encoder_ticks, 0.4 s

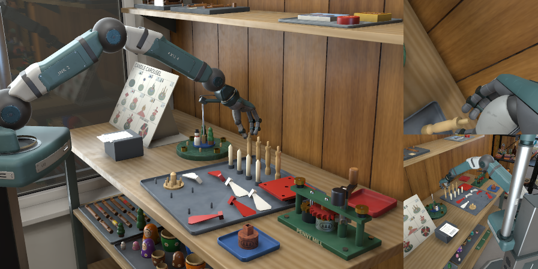R joints -34 52 71 14 -22, 669 418 115, 23 -12 -97, 62 79 5, 25, tips 15 27 124, 24 67 125, 6 67 125. Torso joints 637. Base. Camera 822 -1175 637, -19 93 -31, 98 19 -3
1657,2645,2853,2213,1795,25,15,27,124,24,67,125,6,67,125,637,0,0,2048

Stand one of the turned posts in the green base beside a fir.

1657,2661,2852,2196,1795,26,15,26,124,24,67,125,6,67,125,637,0,0,2048
